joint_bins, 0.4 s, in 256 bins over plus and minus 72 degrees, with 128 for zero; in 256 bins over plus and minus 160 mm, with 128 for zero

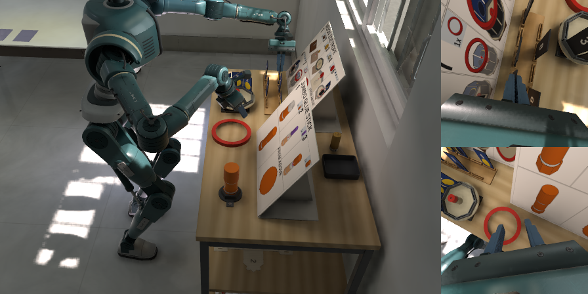R joints 65 60 -65 123 -110 73 23, 455 -181 160, 38 28 -88, 61 -79 1, 43. L joints 75 24 -71 29 -78 84 -89, 629 235 81, -1 -49 -87, -100 1 1, 3. Torso joints 388. Base. Camera 429 -1404 1087, -2 74 -67, 100 4 2

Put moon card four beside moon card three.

128 128 128 128 128 128 128 99 131 129 128 130 128 130 130 0 128 128 128 128
